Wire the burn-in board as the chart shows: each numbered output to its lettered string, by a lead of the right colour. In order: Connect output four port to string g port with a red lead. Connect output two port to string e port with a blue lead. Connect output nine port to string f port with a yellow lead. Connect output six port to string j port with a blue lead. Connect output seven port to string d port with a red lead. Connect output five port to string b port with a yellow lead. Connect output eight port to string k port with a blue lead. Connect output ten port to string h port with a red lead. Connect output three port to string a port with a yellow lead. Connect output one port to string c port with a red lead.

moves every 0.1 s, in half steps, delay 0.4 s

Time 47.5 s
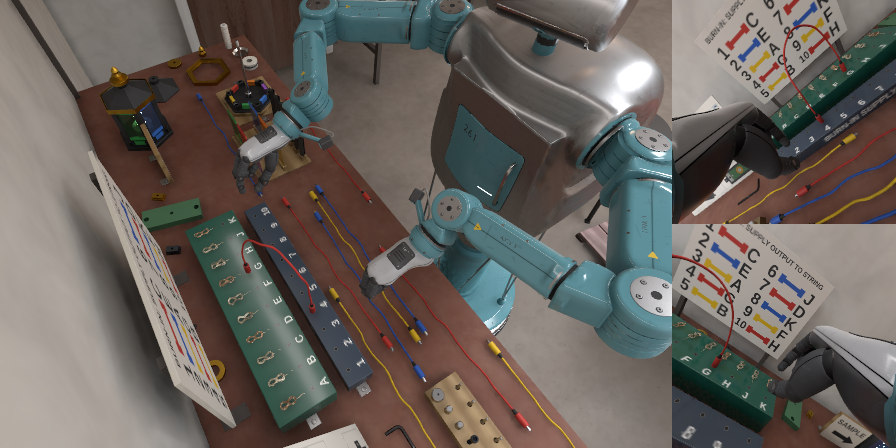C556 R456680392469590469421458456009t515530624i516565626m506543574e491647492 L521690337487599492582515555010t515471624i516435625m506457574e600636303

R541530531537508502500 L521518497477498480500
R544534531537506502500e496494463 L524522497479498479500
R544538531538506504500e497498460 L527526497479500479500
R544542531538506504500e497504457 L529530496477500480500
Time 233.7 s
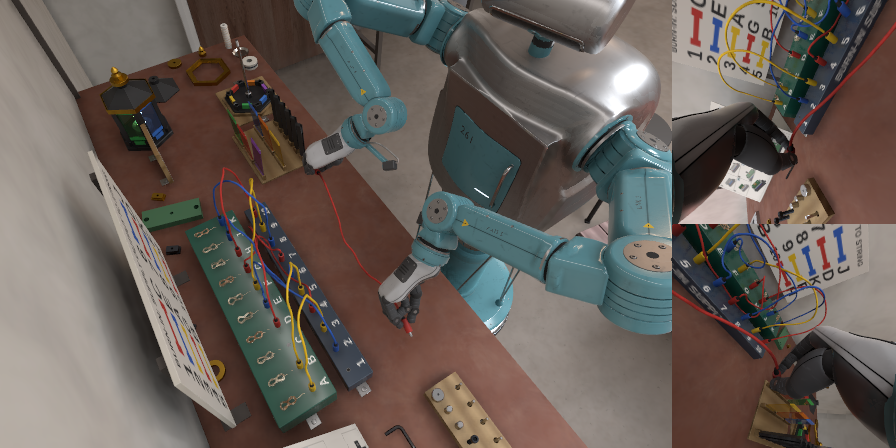C556 R489683406477592532407490464002t514534625i516558625m507545565e495613461 L533692322519591462589500545001t514464624i516441626m507455564e597621305

R469440426466490495500t501507498i501494498 L489458461529496514500
R468446422468490497500t501508498i501492498m500501499 L489462461527496516500
R468454416468490497500t501509497i501491497m500501498 L491468463527496516500
R468464413470488497500t501510497i501490497e497512473 L489474464527496516500e531510496
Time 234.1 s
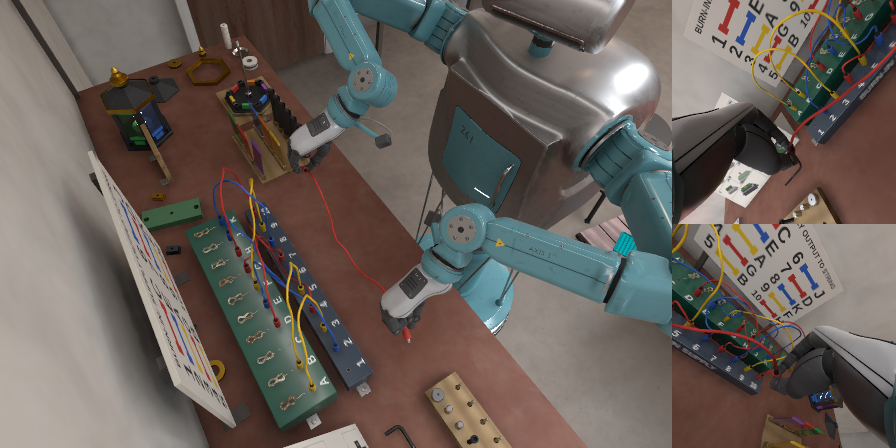C556 R484666392479597508409484462002t514534625i516558625m507545565e496608467 L530681314510598482588500548001t514465624i516441625m507456565e612621301

R465474410472488496500t502512496i502489496m500500498e499516463 L488480465527496516500e527510494
R466482407473490497500i502488496e498524456 L489486467526494517500e523514496
R466490405473490497500e499530448 L490492468526494517500
R467500403473488497500e500536446 L489496470526496517500
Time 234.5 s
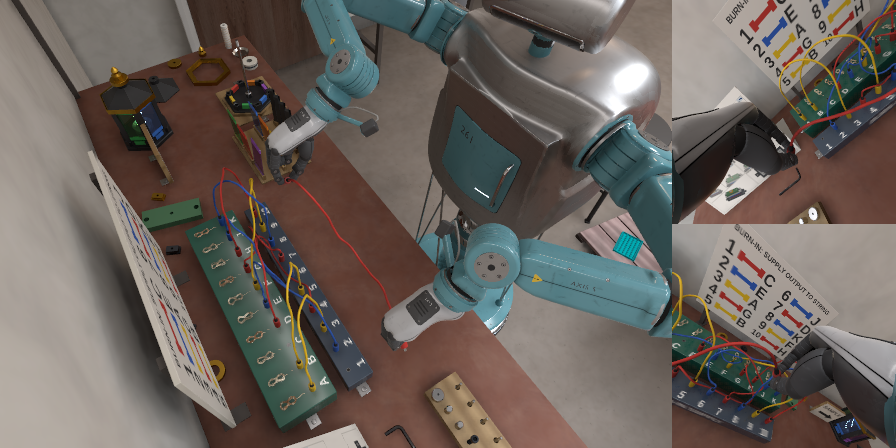C556 R477654374483597483411478460001t514535624i516558625m507545565e495610465 L528672307499600503586499551001t514465624i516441625m507456565e621624298

R467510403473488494500e503542444 L486500472526496517500
R469526405475488493500 L484508476525496516500
R472544412475490493500 L483516481522496515500
R480566424476492492500 L482528489520496514500
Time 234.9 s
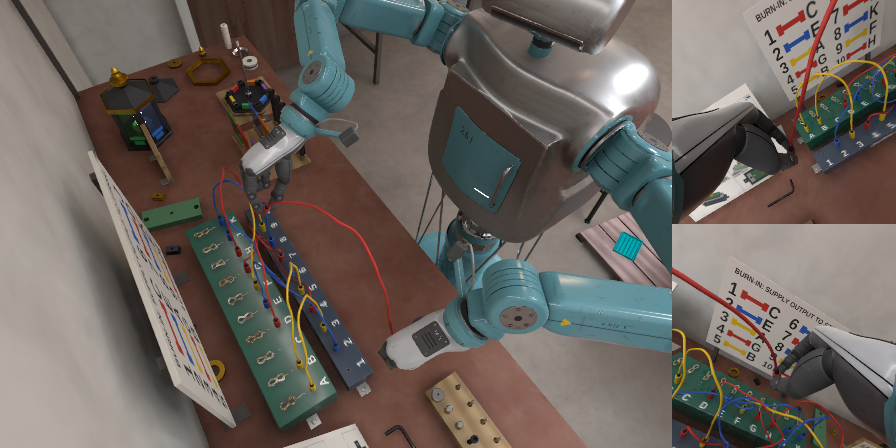C556 R470650354488593464414473457001t514535624i516558625m507545563e495615456 L525669301486596523584500554001t514465624i516441625m507456565e625626298

R489584440481492490500 L480538499515498511500
R497598457486494491500 L478546509509500508500
R505604469489496488500e510564475 L478552514508500506500
R514604474492496485500t501510497i502490497e514558474 L478558517508500506500
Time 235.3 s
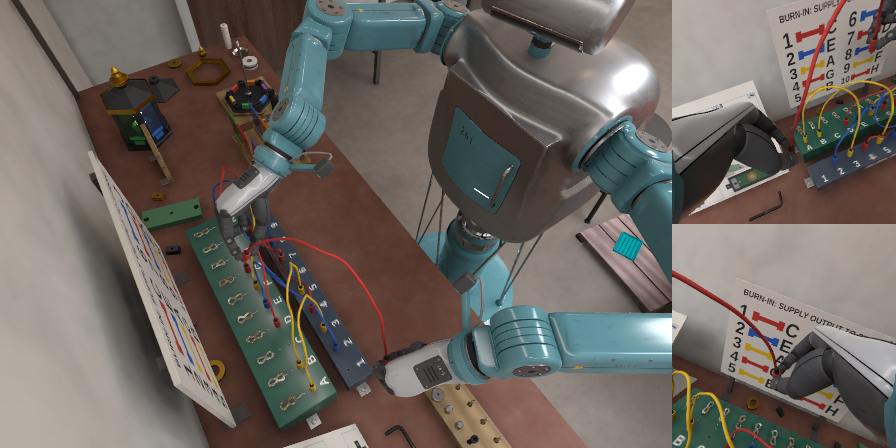C556 R464654333497585447416469456001t514535624i516557625m507545563e496625442 L521670296474589539583500556001t514465624i516441625m507456565e627631297

R525596477497496479500t501506498i501494498 L478564520508500506500
R538586480504498472500t501505499i501495499m500500501 L475572523508500506500
R543572483507500469500m500500502 L473574521508498506500
R546564486510500469500 L475576520507500505500
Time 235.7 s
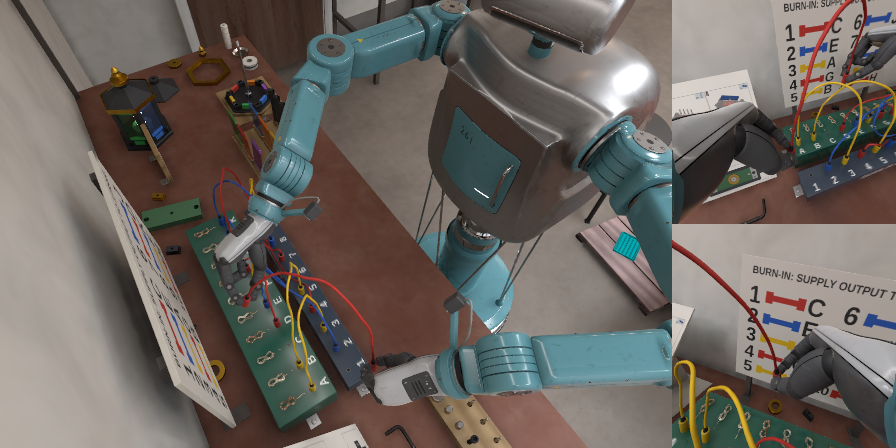C556 R463673323506579439416471455001t514535624i516557625m507545563e498639435 L516679297469583546583500556001t514465624i516441625m507456565e624636296

R537554491510500475500m500500502 L479572519505500503500e471530504
R520544495 L488562513e477522504
R506530500502500496500 L495542507
L500518503
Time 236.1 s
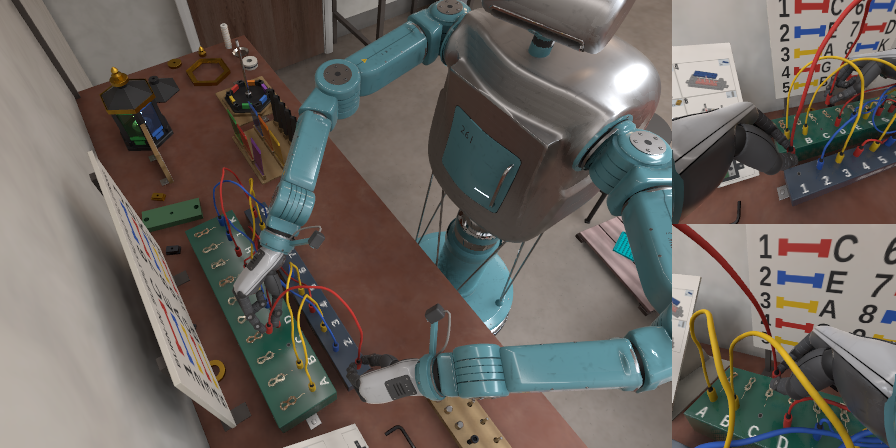C556 R471691319522577440412488453002t514535624i516558626m507545564e503649429 L511694302465578551582500557001t514465624i516441625m507456565e619642296

hold
L499500499
Lt501493498i500505499m500500501
L500500500
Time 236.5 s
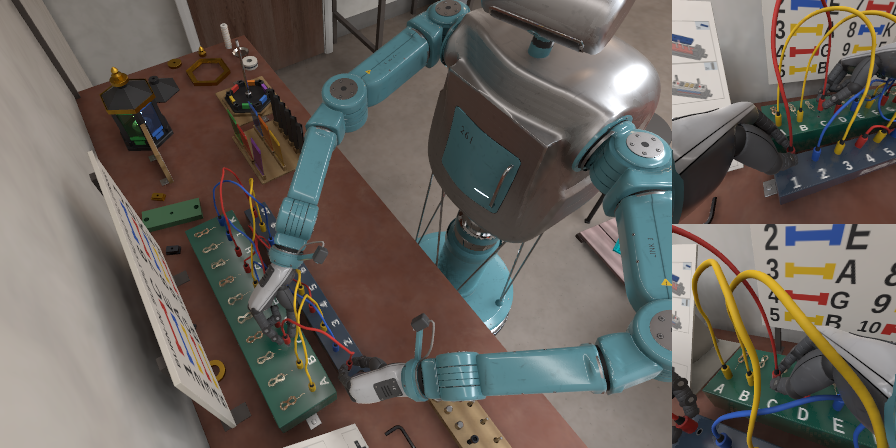C556 R476700318531577443412501453002t514535624i516558626m507545566e506654425 L508707305464576553583500556001t514465624i516441625m507456565e614648297

hold
hold
hold
hold
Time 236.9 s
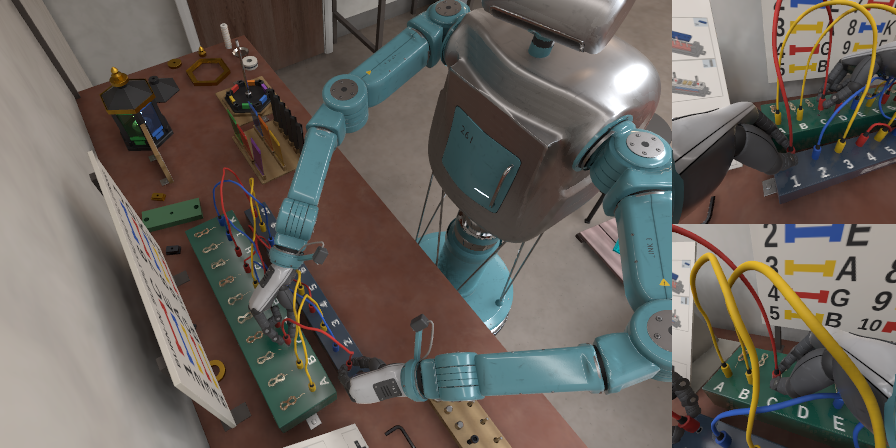C556 R476701318531577443412501453002t514535624i516558626m507545566e506654425 L508707305464577553583500556001t514465624i516441625m507456565e614648297

hold
hold
R499506499i501493497 L500502500496500501500i501507498
R499510499t501506498 L500504500491500502500m500500499
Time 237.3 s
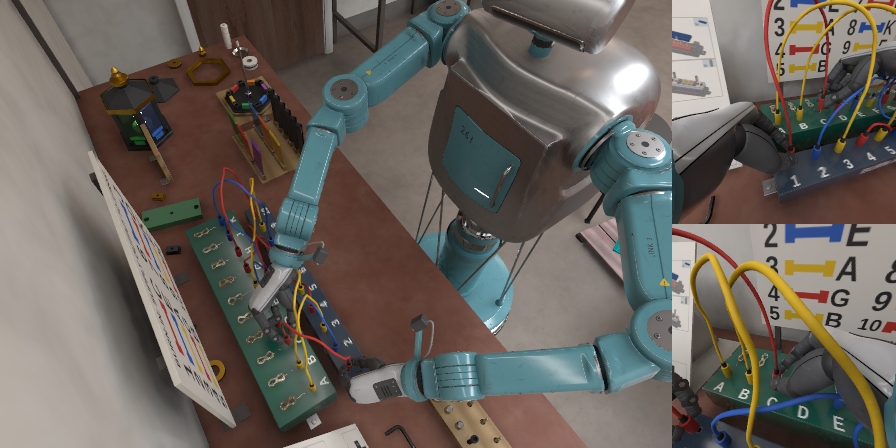C556 R476701318531577443412501453002t514535624i516558626m507545566e506654425 L508707305464577553583500556001t514464624i516441626m507456566e614648297

R501512499t501507498 L499508501493500504500
R501512499t501508498m500500499 L500510500
R500512500 L500510500
R500510500 L500508500
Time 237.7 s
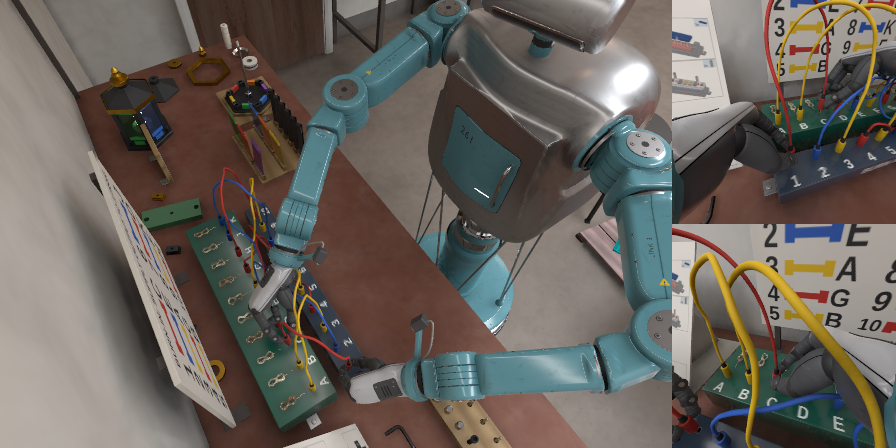C556 R476701318531577444412501453002t514535624i516558626m507545566e506655425 L508707305464577552582501557001t514464624i516441626m507456566e614648297

R500510500t501508498i500492498 L500510500
R499510499t501510497i501491497m500500499 L500510500t500493498i501508498m500499499
R499512499t501511497i501489497 L500512500t500491497i501509497
Rt501512496i502488496m500500499 Lt500490497i502510497m500499498
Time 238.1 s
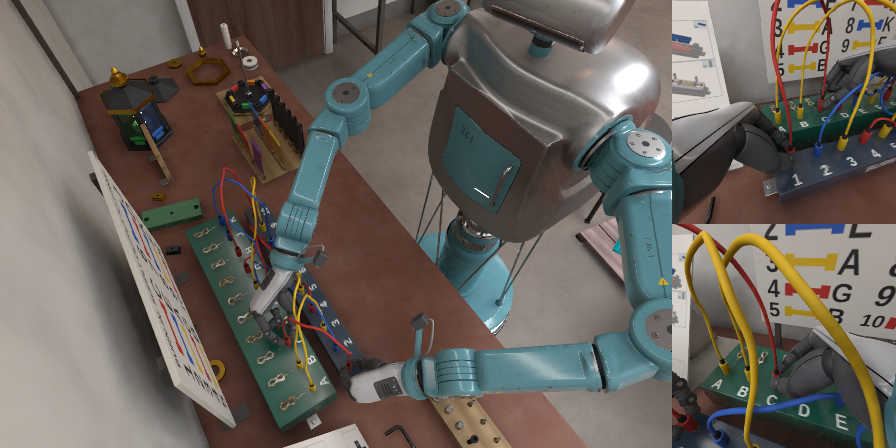C556 R476703318531577443412501453001t515535624i516558625m507545565e507656424 L508709305462578550582504557001t514464624i516441626m507456565e614648297

R500510500t501514495i502487495 L501510499t500488496i502512496
Rt501515495i502485495m500500499 Lt500487496i502513495
Lt500486495i502514494
hold
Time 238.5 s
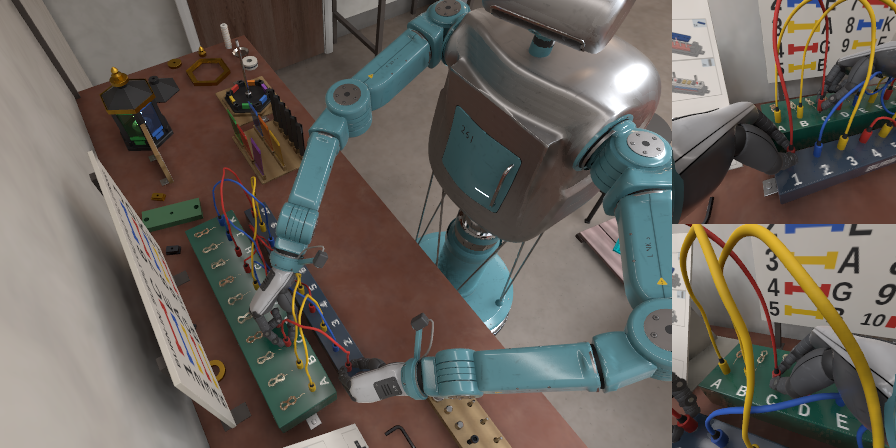C556 R476704318531576443412500453001t515535624i516558625m507545564e508657424 L507710305462578550582504557001t515464624i516441626m507455564e613648297

R500510500t501515495i503485494
Li502514495
hold
hold
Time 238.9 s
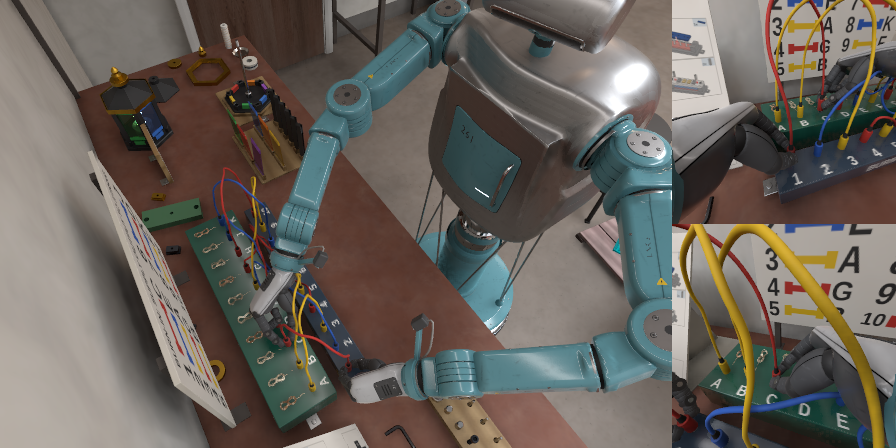C556 R476704318531576443412500453000t515535624i516557626m507545563e508657424 L508710305462578550582504557000t515464624i516442625m507455563e613648297

hold
R501512501t501518494i502483493 L501514499t500484494i503517494
R501518501t502524491i503477490 L501520499t501478491i504523490
R501522501t503525490i504476489 L501522499t501477491i504524490
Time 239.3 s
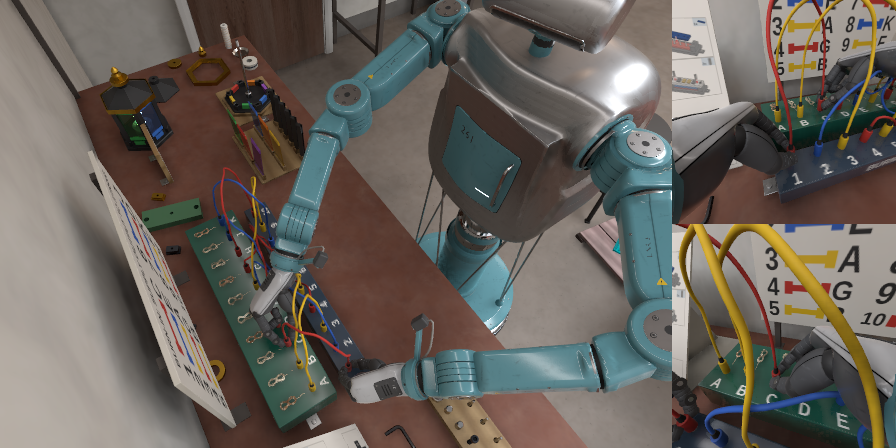C556 R476704318531576443412500453000t515535624i517557625m507545563e508657424 L508710305462578550582504557000t515463624i516442625m507455563e613649297

R501524501 L501526499
R501526501t502525490 L501528499
R503528500 L501528499
R503528500 L499524499
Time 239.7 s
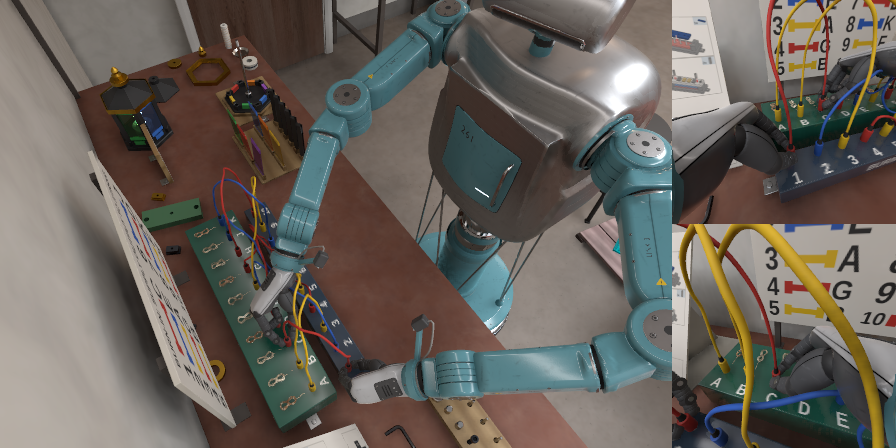C556 R476705318530576443412500453000t516536624i517557625m507545563e508657424 L508710305461578550582505557000t515463624i517442625m507455563e613649297

hold
hold
R500512500t502524490 L500514500t501483494i500520492
R501506501t501517493i503483493m499500502 L500506500t500494498i499506498
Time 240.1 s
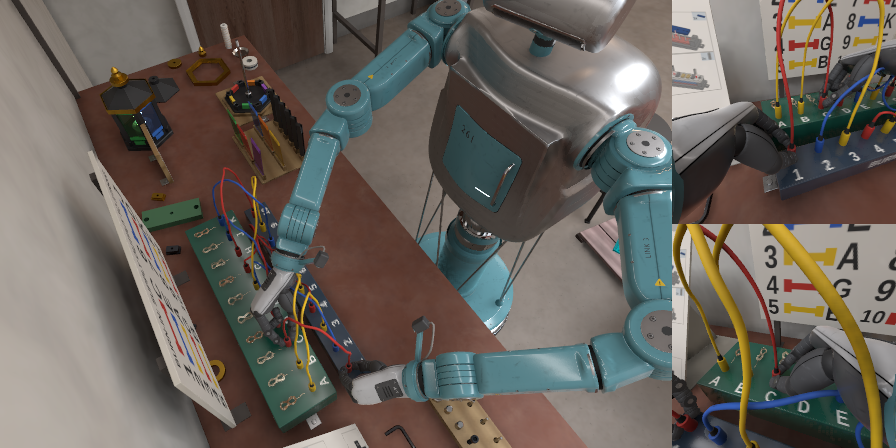C556 R476706318530576443412500453000t516536624i516557625m507544563e508658424 L508712305461578550582505557000t515462624i519442626m507455563e613650297

R501500501t500504498i501496498m499499507 L501502499t500501500i501500500
R498494504t499494500i499506500 L503496497500500497500t501501500i501499500
R495490510t499493500i499507500m500500509 L506488489t501502500i501499500
R490480519t499493500i499507500m500501507e477480523 L509476484t500502500i500499500
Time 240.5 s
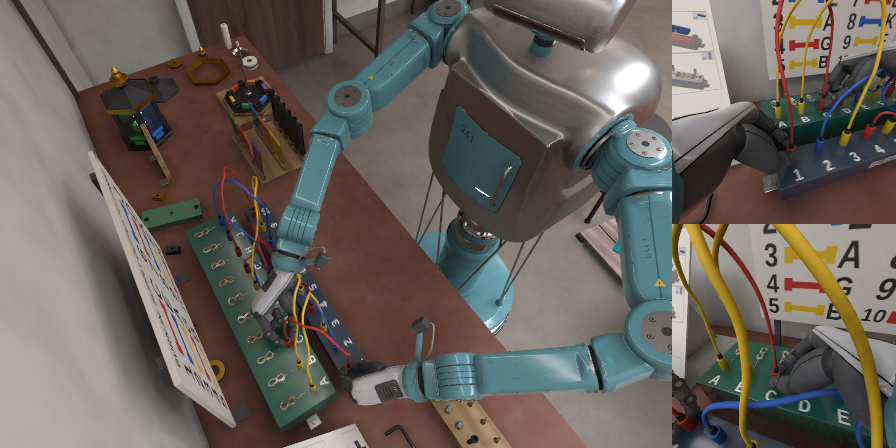C556 R476706318530576443412500453000t516536624i516557625m507544563e508658424 L508712305461578550582505557000t515462624i519442626m507455563e613650297

R485464532498500507500t500496500i500503500m500500505e461466543 L519462483t500505500i500496500m500501502
R480448544495500515500t500499500m500501504 L529452485496500501500i498496499m500501505
R481440554492500524500i500499500m500500502 L538458501490500501500t500504500i497497499m500502507e543462494
R485438559488500529500 L540468518486500502500m499501507e540462497
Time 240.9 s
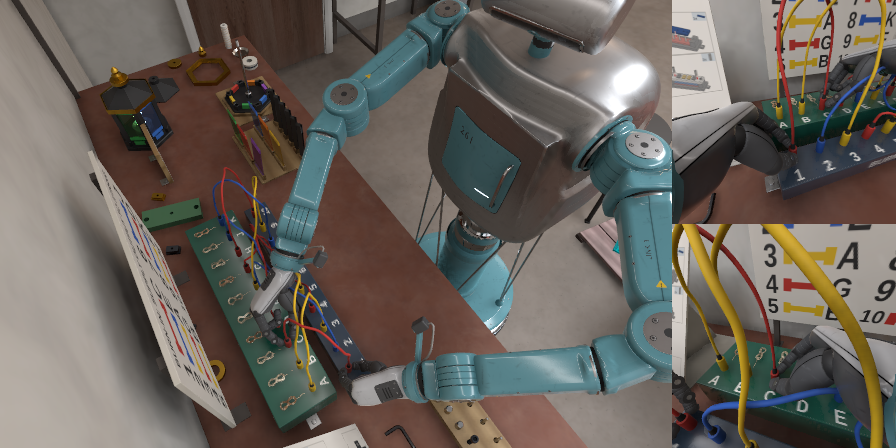C556 R476705319531577443412501453005t515532624i515562625m506543570e506657426 L508711304463578550582503557002t516464624i519440626m507455563e614649297

R491440556490500533500m500500499 L538476528483500502500i498500500m499500506
R496438552492500536500m500500498 L535480530483500502500m500500502
R502438547497502535500 L529482530483498499500m500500502
R506436546501506534500m500500498 L522484528483498496500
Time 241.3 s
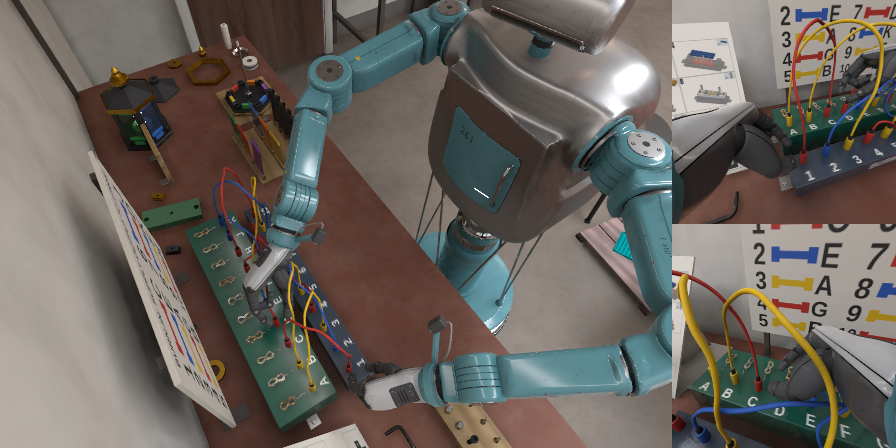C556 R472695327522577441412490454011t515529624i515565625m506544577e497650438 L514702301462580547582506557008t515469624i517436625m507456568e622644296

R519438548508510533500e490462533 L518482529483498496500
R535444552517512528500e495448521 L518482529485498495500
R558460556523512517500e498448515 L515484526486498494500m500499501
R573478561528512504500e502446506 L513486523486498494500
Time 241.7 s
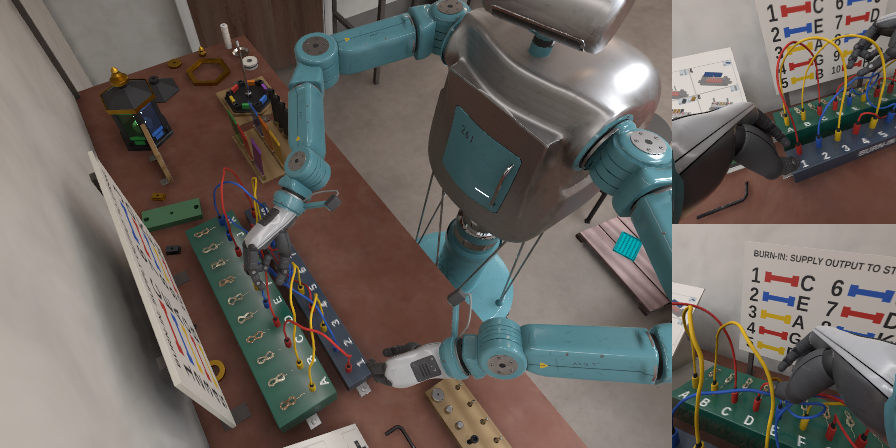C556 R470682338502577436418465456010t515529624i515564625m506544575e490647453 L522697307461585536582514556009t515470624i516436625m506457573e631642296

R579496561531512496500e504452499 L511488522488498495500
R577502563532510493500e506460495 L510486520490500495500
R567506572529508490500e502466511 L512482519492500497500
R549506585523504490500 L514476519492500500500
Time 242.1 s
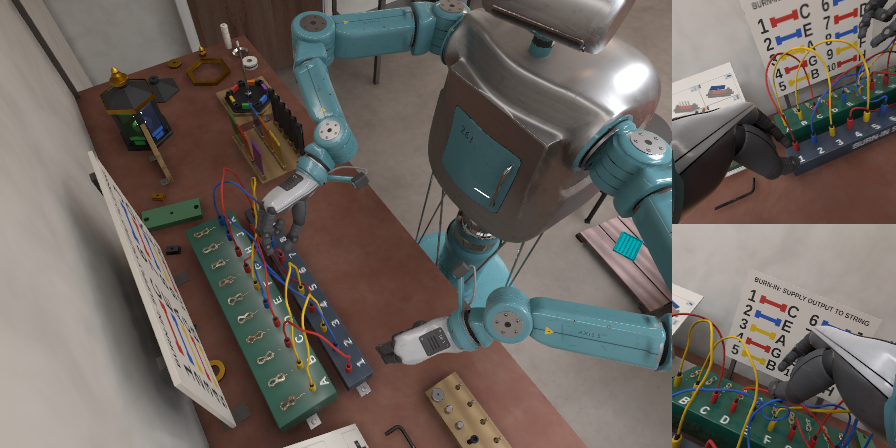C556 R477670350481581444423453458010t515529624i515564625m506544574e489638459 L526694312464590525581517556009t515470624i516436625m506457574e633642296

R524508596516500491500 L516472518491500502500
R501508601 L517470517493502504500
R481508602502496496500e502508613 L516468515494504505500
R469510600499494496500e511516632 L518466514494504505500
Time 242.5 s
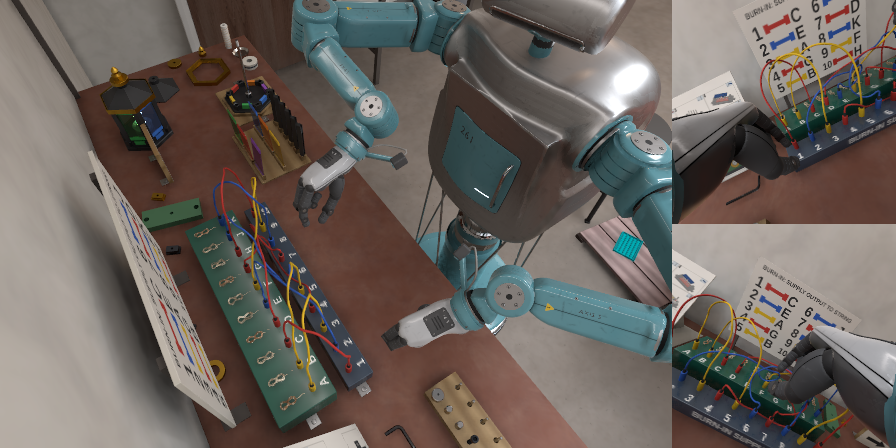C556 R492669365480591462418464456010t515529624i515564625m506544574e490630460 L528691316466592518581519555009t515470624i516436625m506456574e633641296

R462508598495494497500e524524642 L516466512494502505500
R459506595492494497500e540530644 L516468512497502505500
R459506593492494497500e555530636 L515468511497504505500
R462506587493494498500e564526620 L515470508497504505500
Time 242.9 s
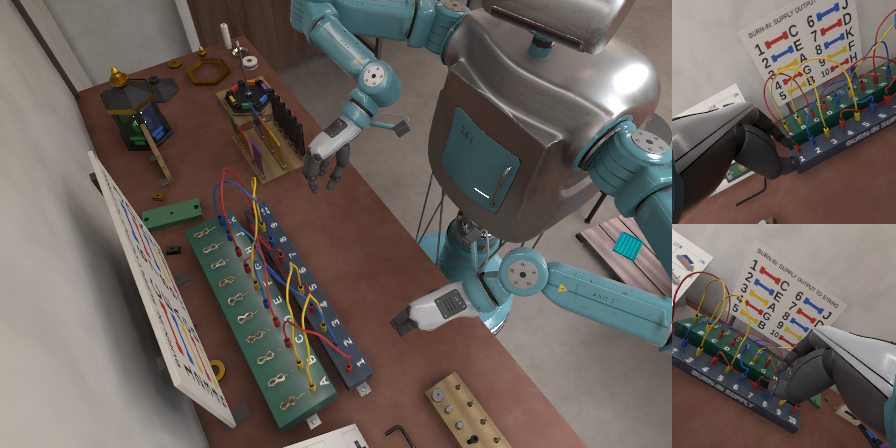C556 R493670386484593467417469453010t515529624i515564625m506544574e488630479 L532684320464592513581525553009t515470624i516436625m506456574e636639297

R469502568493496498500 L512476508497502505500
R477502550494498500500 L508484506
R486504526 L503492503500502500500
L500498500500502500500
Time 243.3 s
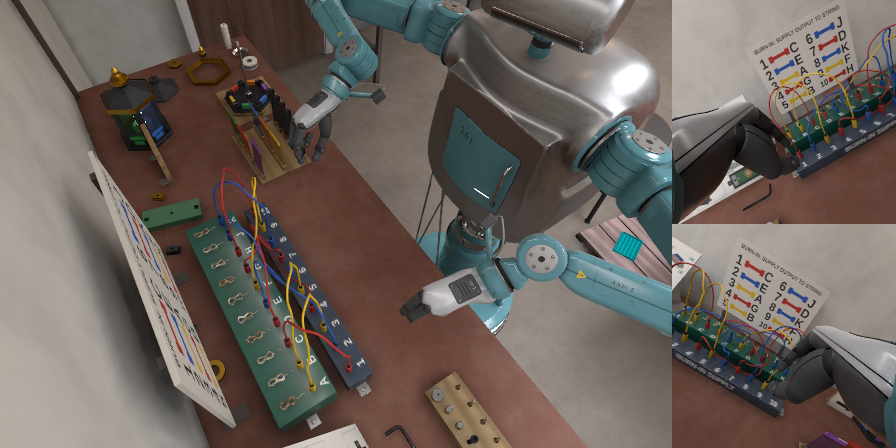C556 R485672406487591462419468451010t515529624i515564625m506544574e496636509 L535677322460591510581530550009t515470624i516436625m506456574e641639297

hold
hold
hold
hold
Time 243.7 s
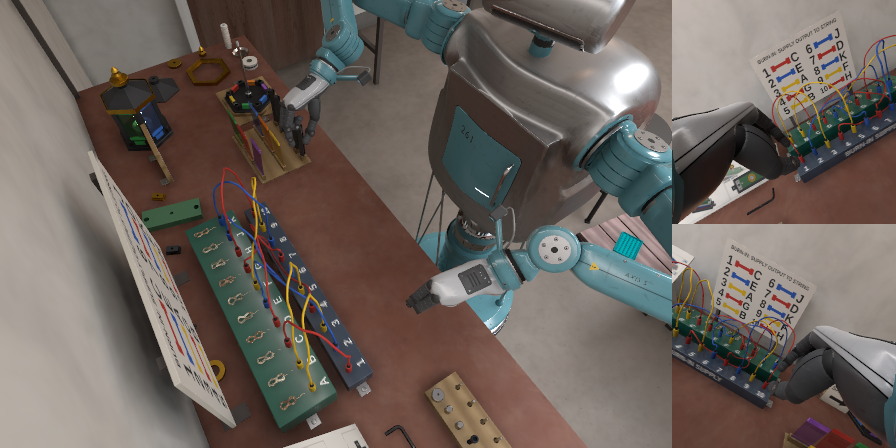C556 R480672417488590458420466451010t515529624i515564625m506544574e506639524 L537673324458590510581532549009t515470624i516436625m506456574e643638298

hold
hold
hold
hold
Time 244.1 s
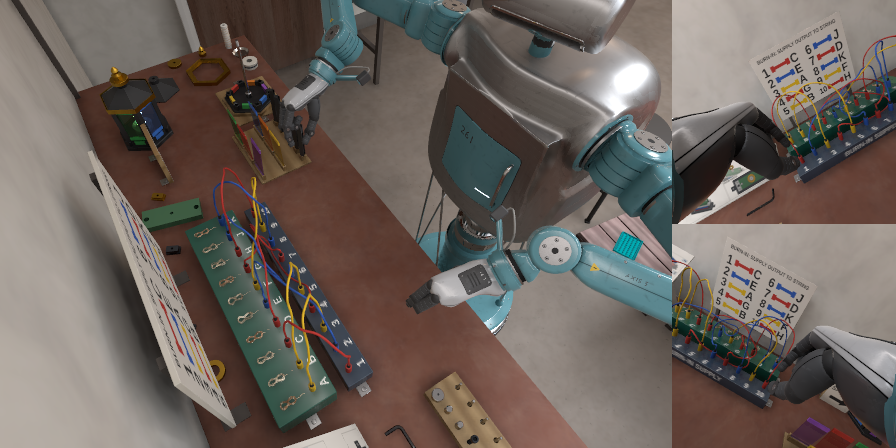C556 R480672417488590458420467451010t515529624i515564625m506544574e506639524 L537673323458590510581533548009t515470624i516436625m506456574e643638298

hold
hold
hold
hold
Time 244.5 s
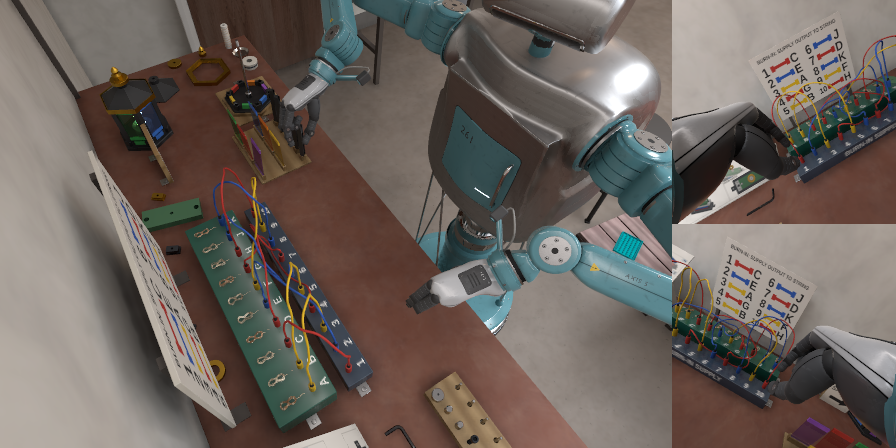C556 R480672417488590458420467451010t515529624i515564625m506544574e506639523 L537673323458590510581533548009t515470624i516436625m506456574e643638298

done
